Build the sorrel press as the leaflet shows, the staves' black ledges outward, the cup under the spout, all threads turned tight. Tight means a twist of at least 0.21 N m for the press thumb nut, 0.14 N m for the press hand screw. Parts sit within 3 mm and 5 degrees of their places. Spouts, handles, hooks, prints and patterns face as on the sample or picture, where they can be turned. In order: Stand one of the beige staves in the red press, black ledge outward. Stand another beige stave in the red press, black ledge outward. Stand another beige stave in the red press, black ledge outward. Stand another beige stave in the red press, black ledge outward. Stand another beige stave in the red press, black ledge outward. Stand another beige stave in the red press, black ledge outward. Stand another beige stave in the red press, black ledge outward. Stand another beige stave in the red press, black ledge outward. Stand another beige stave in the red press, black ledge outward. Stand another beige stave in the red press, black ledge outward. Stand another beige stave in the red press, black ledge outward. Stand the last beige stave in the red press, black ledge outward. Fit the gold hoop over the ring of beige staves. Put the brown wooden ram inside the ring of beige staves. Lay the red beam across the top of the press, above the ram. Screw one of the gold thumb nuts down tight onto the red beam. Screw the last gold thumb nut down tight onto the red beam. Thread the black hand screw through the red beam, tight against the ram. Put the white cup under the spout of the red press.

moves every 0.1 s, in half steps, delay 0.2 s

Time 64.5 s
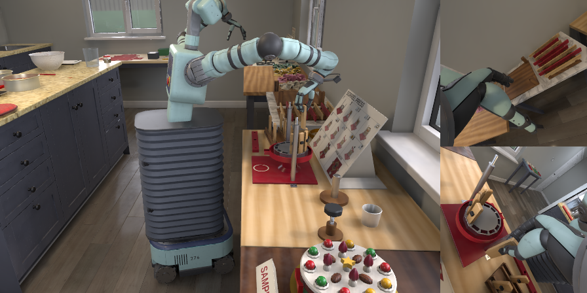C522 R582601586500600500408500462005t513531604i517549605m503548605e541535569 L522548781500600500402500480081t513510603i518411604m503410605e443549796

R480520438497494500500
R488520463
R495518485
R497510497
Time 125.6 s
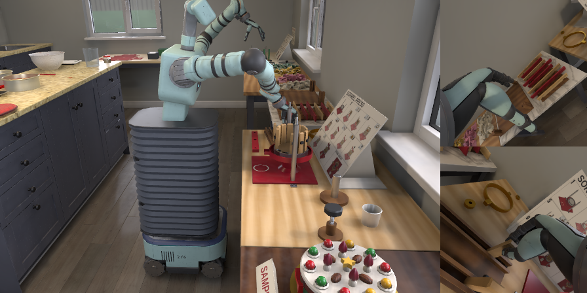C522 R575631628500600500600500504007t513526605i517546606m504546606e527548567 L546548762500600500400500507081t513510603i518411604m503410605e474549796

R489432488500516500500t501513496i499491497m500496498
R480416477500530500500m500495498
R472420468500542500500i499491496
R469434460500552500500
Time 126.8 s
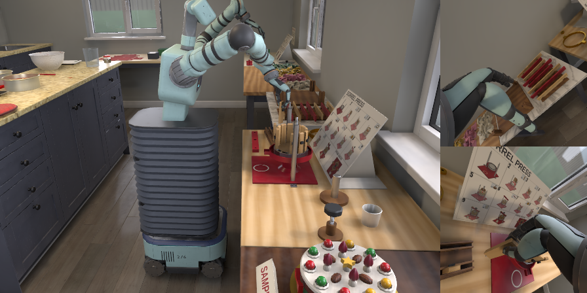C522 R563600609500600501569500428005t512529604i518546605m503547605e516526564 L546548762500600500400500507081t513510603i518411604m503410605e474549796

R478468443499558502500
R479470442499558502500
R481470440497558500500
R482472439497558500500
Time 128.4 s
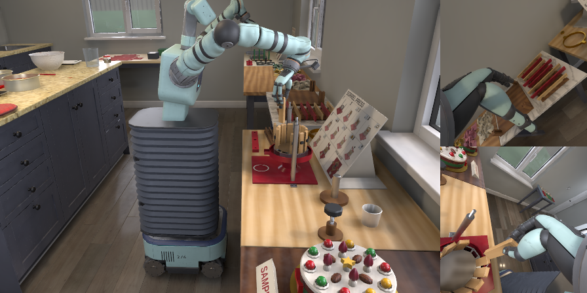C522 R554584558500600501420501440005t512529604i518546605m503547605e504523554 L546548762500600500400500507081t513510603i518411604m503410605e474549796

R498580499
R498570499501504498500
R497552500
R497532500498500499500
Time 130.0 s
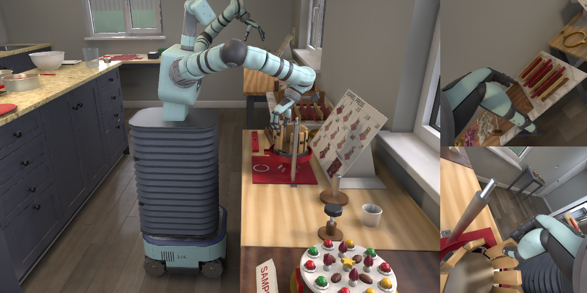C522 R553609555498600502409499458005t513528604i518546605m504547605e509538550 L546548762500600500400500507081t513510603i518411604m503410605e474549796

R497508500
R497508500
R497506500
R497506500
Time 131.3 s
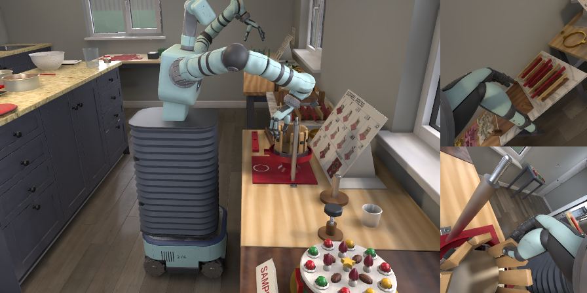C522 R552614556498600502409499459005t513528604i518546605m504547605e510541550 L546548762500600500400500507081t513510603i518411604m503410605e474549796

R497500500
hold
hold
hold
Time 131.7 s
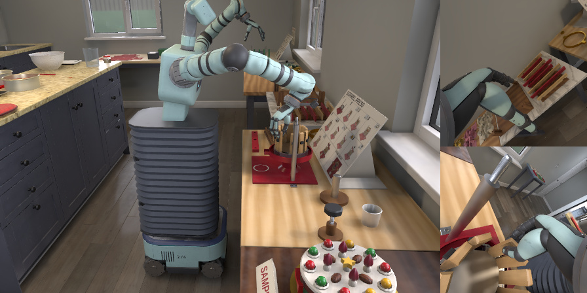C522 R552615556498600502409499459005t514529604i518546605m504547605e510541550 L546548762500600500400500507081t513510603i518411604m503410605e474549796

R498498499t501506498i499495498m500498499
R498496499t500500501i500499500m500499500
R497494500t500499500i500501500m500501500
R497492500t500499500i500502500m500502500
R497482500t500499499i500503500m500503500
R497470500t500498500i500503500m500503500
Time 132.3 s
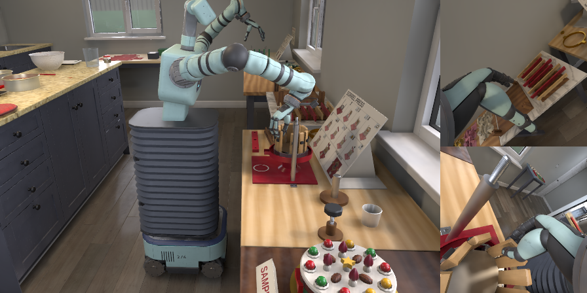C522 R552614556498600502409499459008t513526605i518547606m504548605e510541550 L546548762500600500400500507081t513510603i518411604m503410605e474549796

R496462505t500492500i500511500m500510500
R494462513t500492500i500511500m500510500
R485472538499504502500
R480484565499508502500m499504500
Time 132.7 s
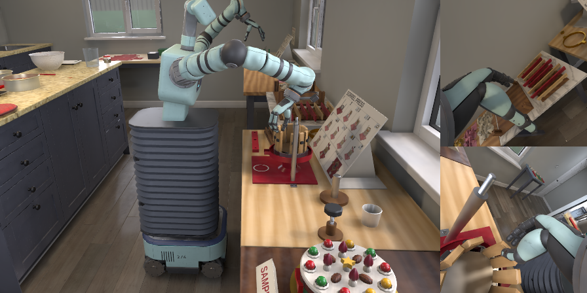C522 R552608557498600502409499459019t513522604i518554605m504554605e509538550 L546548762500600500400500507081t513510603i518411604m503410605e474549796

R479494591500512500500i499501500
R477502608500516497500
R483508616500520497500
R493510617500522500500
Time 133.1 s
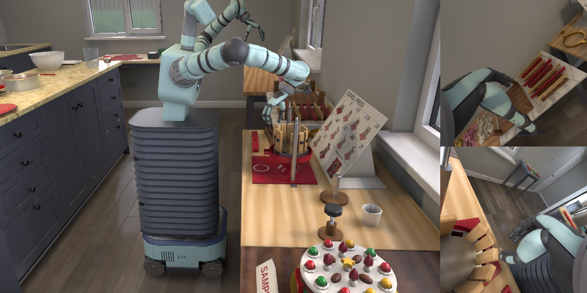C522 R548606573498600501406499465029t513518604i518560605m503560605e510537551 L546548762500600500400500507081t513510603i518411604m503410605e474549796

R505514616502522501500
R516520615501520498500
R527524612501520498500
R534526607501520498500
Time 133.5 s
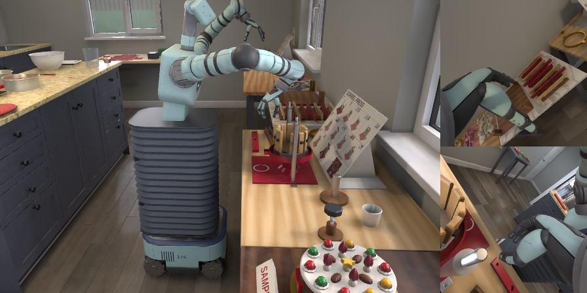C522 R548608598499600500402499480030t513518604i517560605m503560605e519543558 L546548762500600500400500507081t513510603i518411604m503410605e474549796

R536528593501518498500
R533528574501512498500
R525532554503506497500
R515534532503504497500
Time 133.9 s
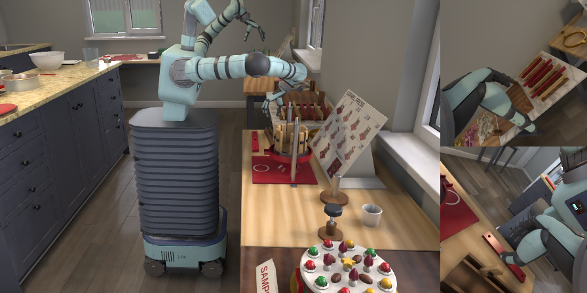C522 R556615620499600499400499493030t513518604i517560605m503560605e530551572 L546548762500600500400500507081t513510603i518411604m503410605e474549796

R507532514
R500524503
R498512499
hold
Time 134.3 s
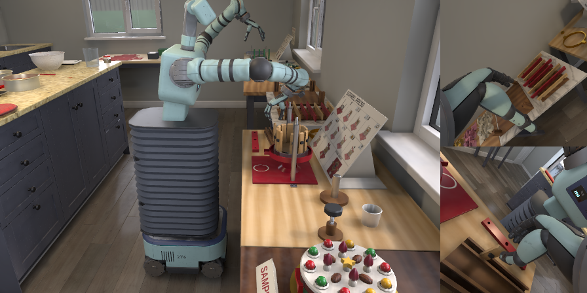C522 R559622626500600500400500495030t513518604i517560605m503560605e534557580 L546548762500600500400500507081t513510603i518411604m503410605e474549796

R497498497
R497498497
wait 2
R498508499t500504500i500495500m500496500
R498520499
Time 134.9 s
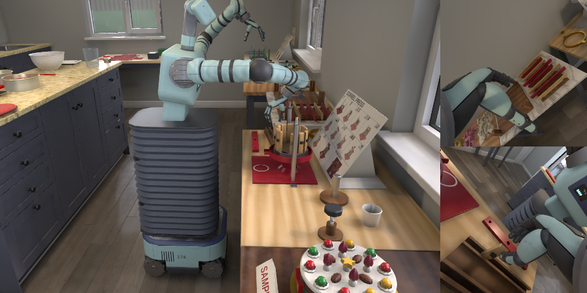C522 R559623626500600500400500495030t513518604i517560605m503560605e534559580 L546548762500600500400500507081t513510603i518411604m503410605e474549796

R498526499i500494500m500496501
R497528497498498499500t499503501i500494500m500496501
R497524497t499503501i500494500m500495500
R497516500t500504500i500494499m500494499
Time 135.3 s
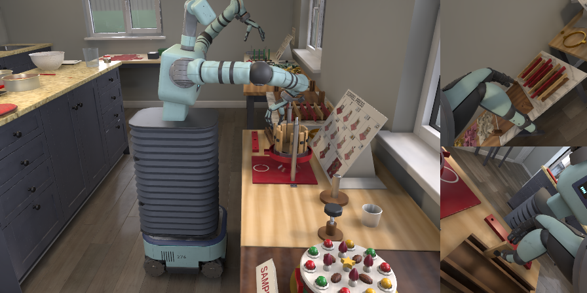C522 R559628626500600500400500495021t513522604i517555606m503556606e534561581 L546548762500600500400500507081t513510603i518411604m503410605e474549796

R497508500t500506500i500494500m500494500
Rt500506500i500495500m500495500
Rt500505500i500495500m500495500
Rt500500499i500499500m500494500
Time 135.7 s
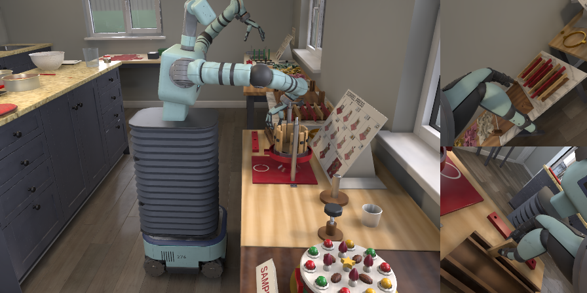C522 R559632626501600499400501494010t513526605i517548606m503550606e535564582 L546548762500600500400500507081t513510603i518411604m503410605e474549796

Rt500502499i500498499m500498499
R498494499t501509498i500495498
R498478499t501515496i500492497m500499498
R497456495500504500500t501517494i499490496m500496498
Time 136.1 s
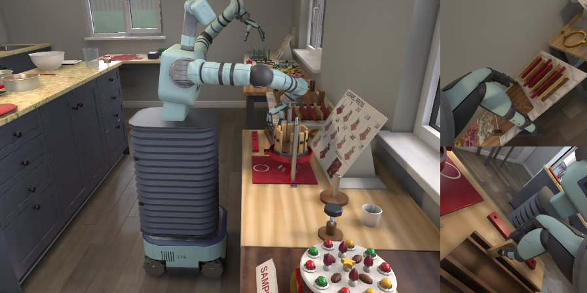C522 R559632626501600500400501494007t513526605i518546606m503546606e535564582 L546548762500600500400500507081t513510603i518411604m503410605e474549796

R496430483500514500500t501516495
R498412469500526500500t501515495m501495498
R496416454502542501500e474472442
R495430445502552501500e466486433
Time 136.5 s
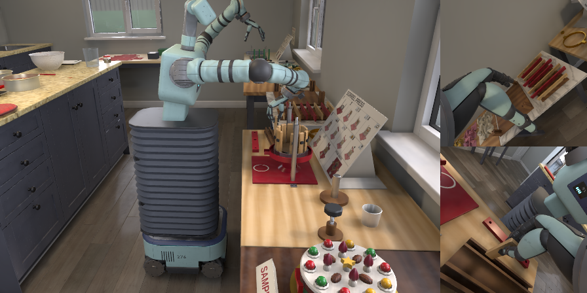C522 R559620624501600499400501502005t512529604i517546606m503547605e534559579 L546548762500600500400500507081t513510603i518411604m503410605e474549796

R496440438500556500500e460492430
R497446436500556500500
R497452436500556503500
R496454435500556503500
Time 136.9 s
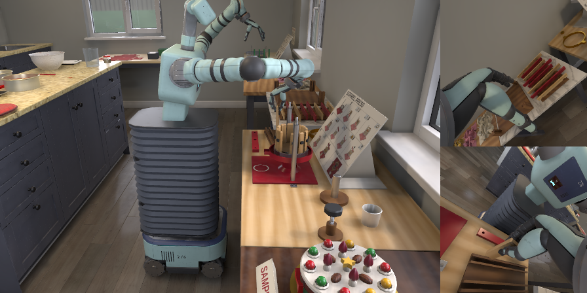C522 R559605612501600499408501540005t512529605i517546606m504547605e526554564 L546548762500600500400500507081t513510603i518411604m503410605e474549796

R494458434500556500500
R496460432500556500500
R495462429500556500500
R497462428500556500500
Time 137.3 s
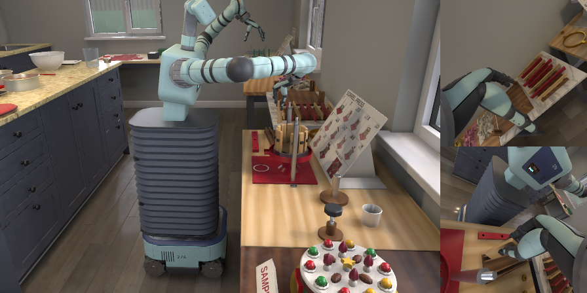C522 R558596598500600500433500574005t512529605i517546606m504547605e514552550 L546548762500600500400500507081t513510603i518411604m503410605e474549796

R497466428500556500500
R497468428500556500500
R495470427500556500500
R495472427500556500500
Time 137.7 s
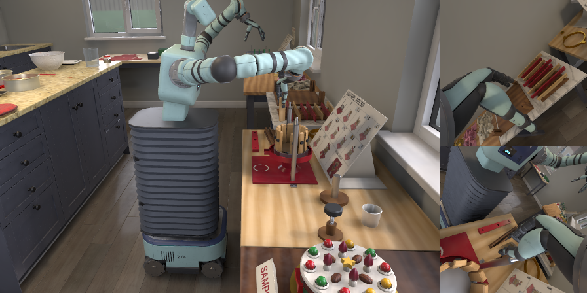C522 R558589582500600500471500596005t512529605i517546606m504547605e500549540 L546548761500600500400500507081t513510603i518411604m503410605e474549796

R497476425500556500500
R497480425500554500500
R495488429500550500500
R496496435500548500500
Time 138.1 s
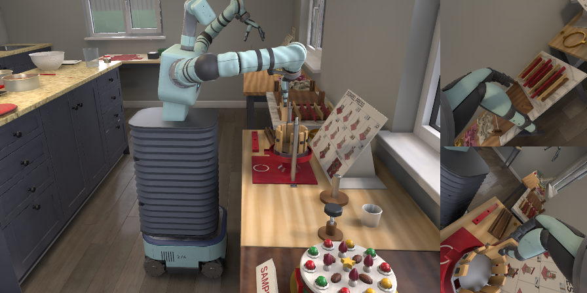C522 R558583566500600500513500599005t512529605i517546606m504547605e487547535 L546548761500600500400500507081t513510603i518411604m503410605e474549796

R496510446498540499500t502514495
R496530459498532499500
R499558477500524500500
R500578494500518500500
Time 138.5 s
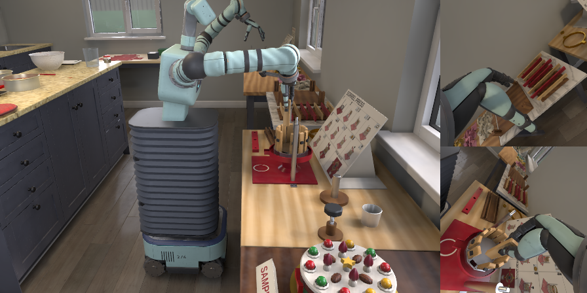C522 R558585552500600500545500589005t512529605i517546606m504547605e478545533 L546548761500600500400500507081t513510603i518411604m503410605e474549796

R497578500500510500500
R496568502500504500500
R499550502
R499532502
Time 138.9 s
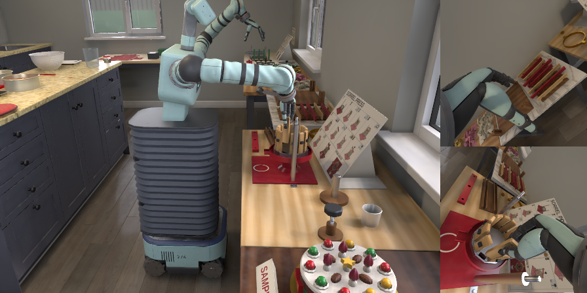C522 R557601550499600501555500583005t513529604i517546606m504547605e475547532 L546548761500600500400500507081t513510603i518411604m503410605e474549796

R497514500
R497502500498500499500
hold
hold
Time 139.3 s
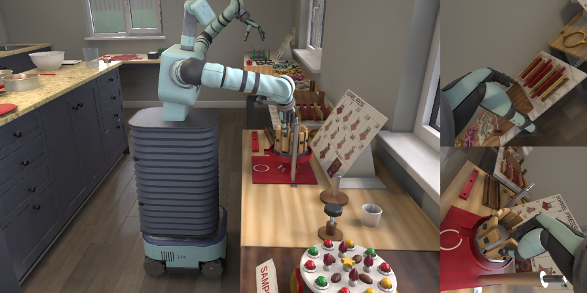C522 R558608550500600500555500583005t513529604i517546606m504547605e476549531 L546548761500600500400500507081t513510603i518411604m503410605e474549796

hold
hold
R499496502
hold
R499496502
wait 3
R497500503504502498500
R497504503507504498500
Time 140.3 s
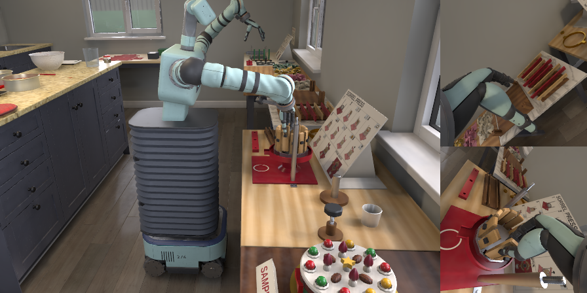C522 R558608551500600500555500583005t513529604i517546606m504547605e476549531 L546548761500600500400500507081t513510603i518411604m503410605e474549796

R496508502506504500500
R497508500
R499508502
R499508502
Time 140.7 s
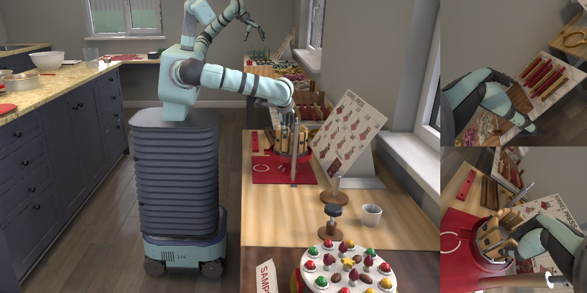C522 R557609551500600504557497582005t513529604i517546606m504547605e475549531 L546548761500600500400500507081t513510603i518411604m503410605e474549796

R497508500
R497508500
R497508500
R497508500
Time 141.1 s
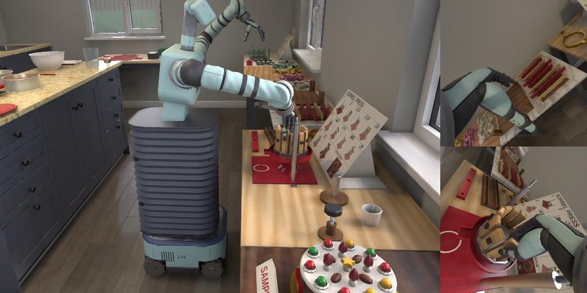C522 R558612551500600504557497582005t513529604i517546606m504547605e476550531 L546548761500600500400500507081t513510603i518411604m503410605e474549796

R500508500
R500506500
R497502500
hold
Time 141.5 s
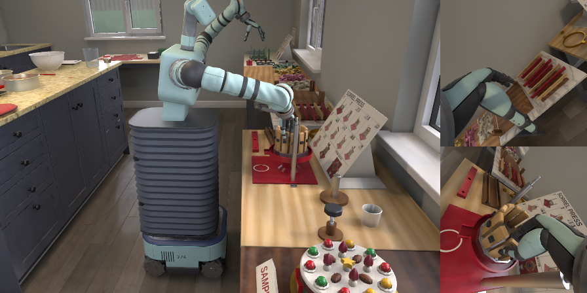C522 R558614551500600504557497582005t513529604i517546606m504547605e476551531 L546548761500600500400500507081t513510603i518411604m503410605e474549796

hold
hold
Rt501507498i500495498m500497499
R499494502t500501500i500499500m500499500
Rt500499500i500501500m500501500
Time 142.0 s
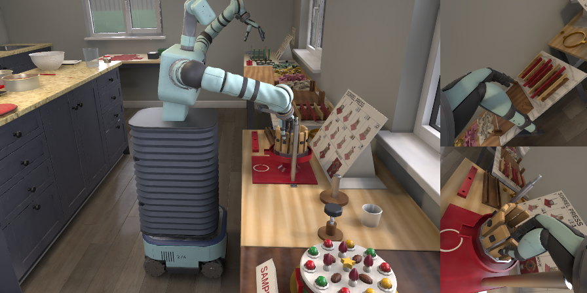C522 R557615551500600504557497582005t513529604i517546606m504547605e476551531 L546548761500600500400500507081t513510603i518411604m503410605e474549796

R497490500t500499500i500502500m500502500
R497480500t500498500i500502500m500503500
R497466500t500498500i500503500m500503500
R498450499t500492500i500510500m500508500
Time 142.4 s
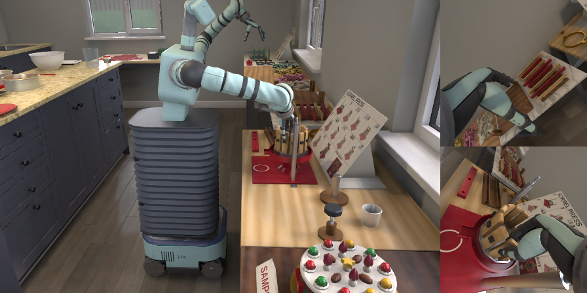C522 R557613551500600504557497582009t512527605i517548606m504549606e476551531 L546548761500600500400500507081t513510603i518411604m503410605e474549796

R499442502t500491500i500512500m500510500
R499450502t500494500
R497466500
R497480500i500501499
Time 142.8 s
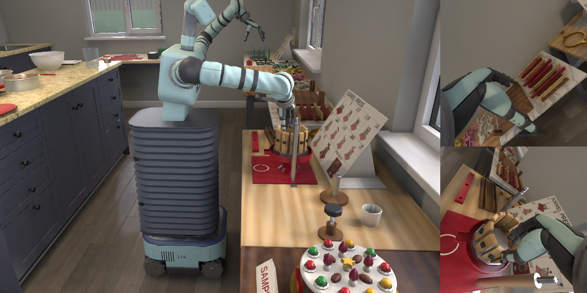C522 R557603551500600504557497582026t512519605i517558606m504558606e475548531 L546548761500600500400500507081t513510603i518411604m503410605e474549796

hold
hold
hold
hold
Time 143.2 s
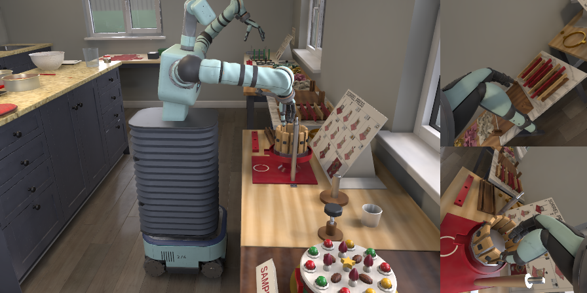C522 R557600551500600504557497582030t512518605i518560605m504560606e474547531 L546548761500600500400500507081t513510603i518411604m503410605e474549796

hold
L500498500497498500500
L509500502491492498500
L519502503483486493500
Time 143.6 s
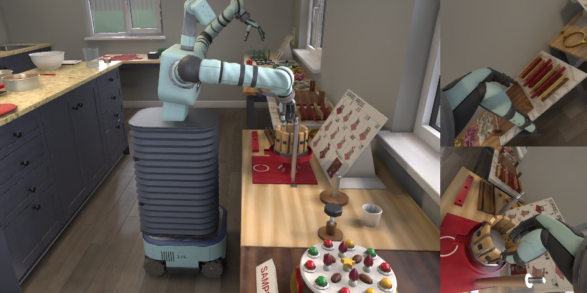C522 R557600551500600504557497582030t512518605i518560605m504560606e474547531 L546548761500600500400500506081t513510603i518411604m503410605e474549796

L530502505474478490500
L544504507464472490500e507520504
L557506510457466486500e513526503
R500498500 L570506514451462483500e513528503
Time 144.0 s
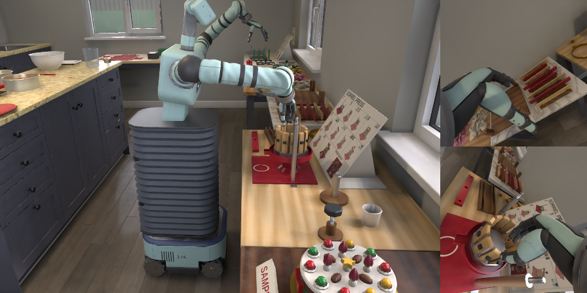C522 R557600551500600504557497582030t512518605i518560605m504560606e474547531 L552549762506599484400505493081t513510603i518411604m503410605e474550796

L579508519443458480500e516534503
L591508521439458476500e519540503
L598508522436458473500e526546501
Re503502500 L603508522433460470500e534546498
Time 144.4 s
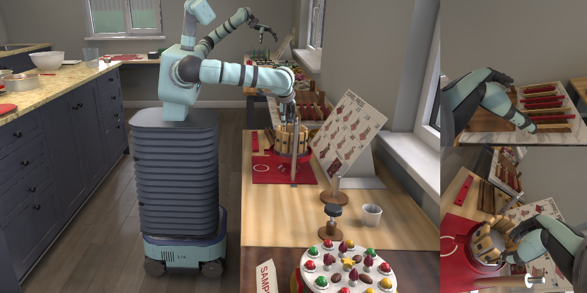C522 R558600551500600504557497582030t512518605i518560605m504560606e474547531 L570550764527584452408508462081t513510603i518411604m503410605e477556797

L607510517431464466500
L608512507431470463500e543546490
L601514491432480462500e553544485
Re503494503 L591512469435494462500e561538479
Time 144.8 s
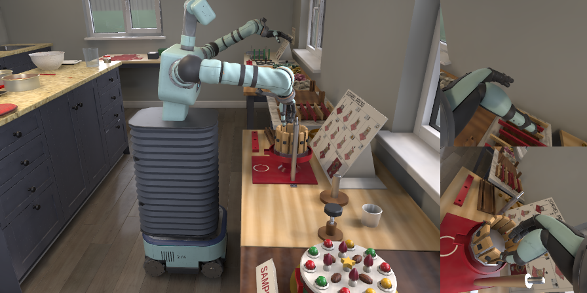C522 R558600551500600504557497582030t512518605i518560605m504560606e474547531 L594552767558544431423499436081t513510603i518411604m503410605e484565796

L580510442441506461500e566536473
L564508412452520461500e572526467
L545506385472534462500
L527500369498542463500e574494461
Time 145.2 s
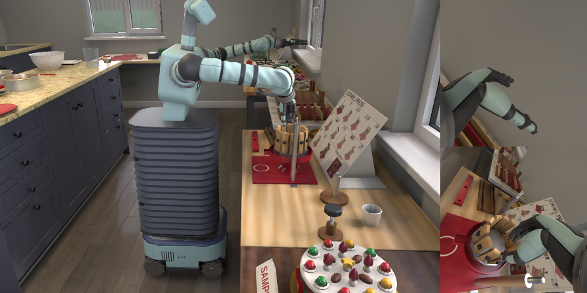C522 R558600551500600504557497582030t512518605i518560605m504560606e474546532 L614553758563493423423490437081t513510603i518411604m503410605e496573792

L510498368527542463500e568474462
L495504373553542464500e559452464
L483510392570540463500e552436465
L476522415579540465500
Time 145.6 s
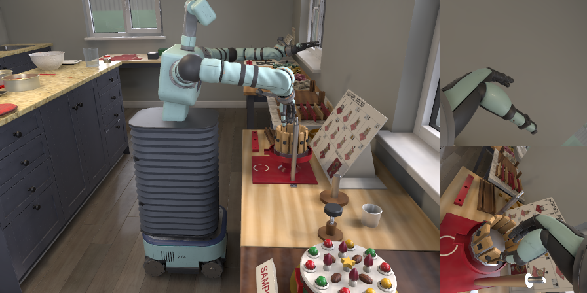C522 R558600551500600504557497582030t512518605i518560605m504560606e474546532 L619554730533485407408516464081t513510603i518411604m503410605e511572785

L474536442583538472500
L473542473584534480500
L475544504581530486500e511428475
L478542531577524491500e510430477
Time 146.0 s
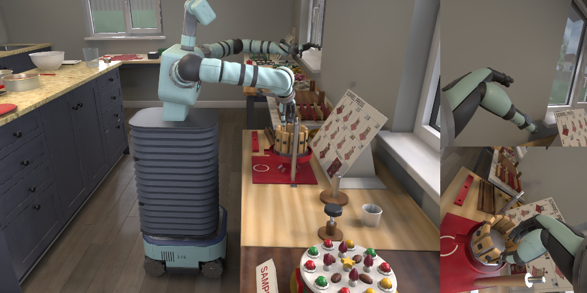C522 R558600551500600504557497582030t512518605i518560605m504560606e474546532 L613562713508536407412546511081t513510603i518411604m503410605e520558778

L481534552572518497500e501438477
L482526566568512501500e502446480
L482516575561508506500e497452482
L482508578553504506500e495458485
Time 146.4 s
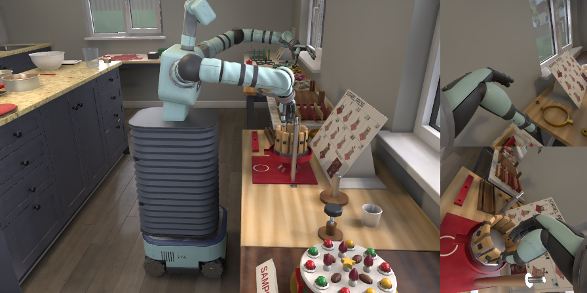C522 R558600551500600504557497582030t512518605i518560605m504560606e474546532 L609573722497580440419533548081t513510603i518411604m503410605e521543774

L484502573546500506500
L486496565537498506500
L489492552527498505500
L491494535520498504500
